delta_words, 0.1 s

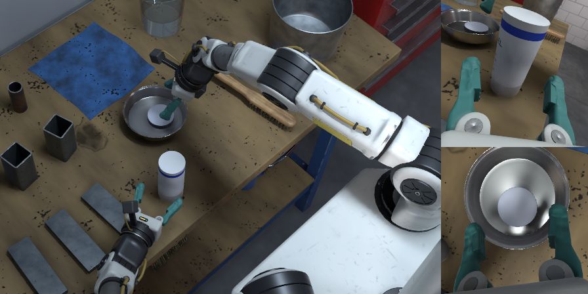R -10 1329 973, -44 90 4, 9 0 100, 72. L -21 1340 728, 37 11 92, 93 0 -37, 72. Camera 1421, 7 84 54, 100 -8 0

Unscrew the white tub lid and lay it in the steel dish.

R right 13 up 46 near 2 tipleft 8 L left 15 up 30 near 37 tipnear 7 cw 1 tipleft 3
